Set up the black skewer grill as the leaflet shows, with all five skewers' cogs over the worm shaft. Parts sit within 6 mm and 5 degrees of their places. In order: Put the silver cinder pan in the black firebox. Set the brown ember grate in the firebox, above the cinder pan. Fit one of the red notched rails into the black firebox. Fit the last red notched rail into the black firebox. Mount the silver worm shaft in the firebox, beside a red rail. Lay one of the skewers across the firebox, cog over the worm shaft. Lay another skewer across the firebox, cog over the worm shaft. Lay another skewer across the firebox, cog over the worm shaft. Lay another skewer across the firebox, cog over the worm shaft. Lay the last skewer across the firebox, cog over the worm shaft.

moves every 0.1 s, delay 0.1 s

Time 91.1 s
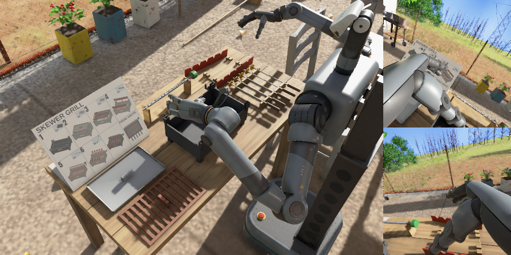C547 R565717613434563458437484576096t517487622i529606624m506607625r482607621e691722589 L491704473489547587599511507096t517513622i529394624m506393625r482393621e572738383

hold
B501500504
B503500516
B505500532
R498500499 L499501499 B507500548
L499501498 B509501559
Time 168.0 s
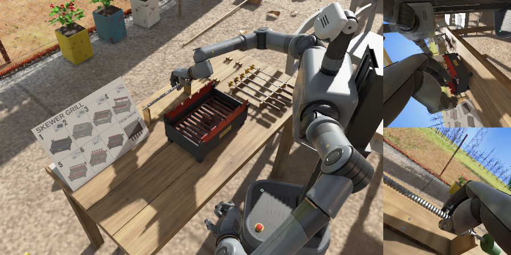C547 R475767566475596511428474565010t517531624i524558625m506557625r486558621e580719596 L513727369445558560428504431034t517478623i526428625m506428625r487460566e587662365

R501498500t501508498m500499499r500499500
R501493500t501514496i500495498m500496499r500499500
R500486500t502517495i499492497m500495499r500498499
R500482499498500499500t502515495m500495498r500497499
R502482499496500496500t502515496i499491497m500494498r500498499
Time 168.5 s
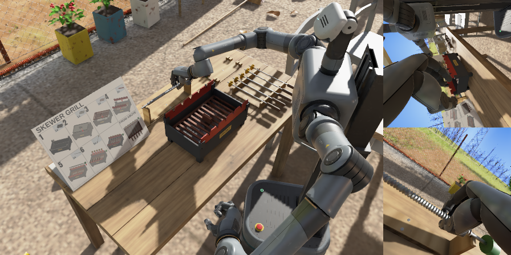C547 R475764566475596511428474565007t517533623i524556625m506556625r487557621e580718596 L513727369445558560428504431034t517478623i526428625m506428625r487460566e587662365

R504483498494500493500
R505484496490499490500m500495498
R506486494488499488500t501515495
R508489493488500487500
R508492493488499487500
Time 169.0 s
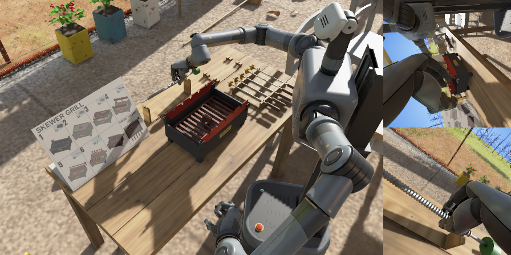C547 R478756564490599497426495567006t517533624i524556625m506555625r487556620e578714597 L513727369445558560428504431034t517478623i526428625m506428625r487460566e587662365

R507492494487499488500
R507493494487500487500
R507494494488499487500
R507495494488499488500
R507495494488500488500
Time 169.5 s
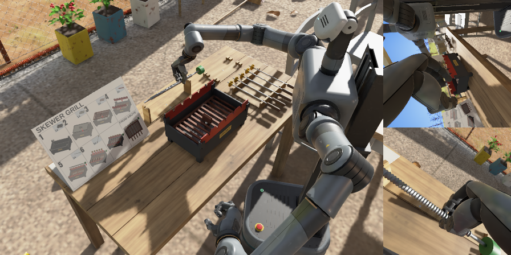C547 R483753560515595474428528563006t517533623i524556625m506556625r487557620e575713594 L513727369445558560428504431034t517478623i526428625m506428625r487460566e587662365

R507495493487499487500
R507496493487499487500e490506490
R507497494488499487500e490505490
R507498494488499487500
R507497493488500488500
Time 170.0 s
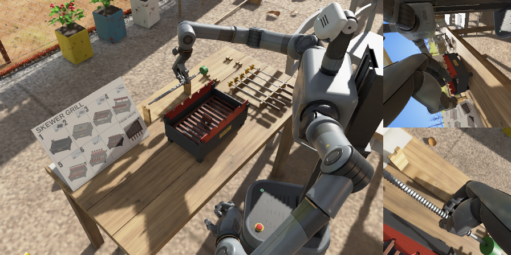C547 R488751556537580453438559552006t517533623i524556625m506556625r487557621e570715590 L513727369445558560428504431034t517478623i526428625m506428625r487460566e587663365

R509498492488500488500
R510498492488499487500t501511497i499490496m500495497
R510499491488499487500i499489496m500497499e492497493
R510500491489499488500e495495496
R510501492490499489500m500499500e497496497
